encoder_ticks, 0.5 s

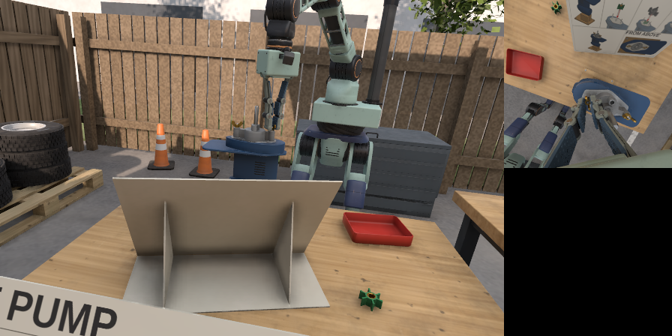R joints 20 46 12 65 -9 69 127, 632 -150 316, 0 0 -100, 70 -71 0, 12. Torso joints 388. Base. Camera 1473 43 479, -91 -26 -33, -30 95 7
2281,2574,2185,2790,1940,2838,3488,12,388,0,0,2048

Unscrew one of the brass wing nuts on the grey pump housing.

2365,2597,2347,2786,1816,2861,2771,0,388,0,0,2048
